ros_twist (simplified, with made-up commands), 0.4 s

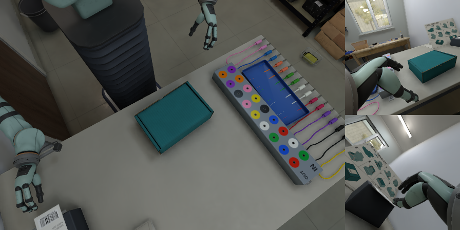R 494 -520 104, 82 -32 -47, 44 -17 88, 24, tips 13 21 105, 18 58 106, 3 57 106. L 390 195 161, 9 -58 -81, -98 9 -17, 77, tips 13 4 104, 18 -85 105, 4 -86 105. Base. Camera 704 -182 697, -27 22 -94, 64 77 0

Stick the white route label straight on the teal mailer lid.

right_twist: {linear: {x: 0.089, y: -0.014, z: -0.059}, angular: {x: 0.00, y: 0.00, z: -0.02}}
right_gripper: {position: 0.024}
right_thumb: {thumb_x: 0.000, thumb_y: 0.000, thumb_z: 0.000}
right_index: {index_x: 0.000, index_y: 0.000, index_z: 0.000}
right_middle: {middle_x: 0.000, middle_y: 0.000, middle_z: 0.000}
left_twist: {linear: {x: 0.001, y: 0.000, z: 0.000}, angular: {x: 0.00, y: 0.00, z: 0.00}}
left_gripper: {position: 0.038}
left_thumb: {thumb_x: 0.000, thumb_y: -0.038, thumb_z: 0.001}
left_index: {index_x: 0.000, index_y: 0.032, index_z: -0.002}
left_middle: {middle_x: 0.000, middle_y: 0.036, middle_z: 0.000}
cmd_vel: {linear: {x: 0.000, y: 0.000}, angular: {z: 0.000}}
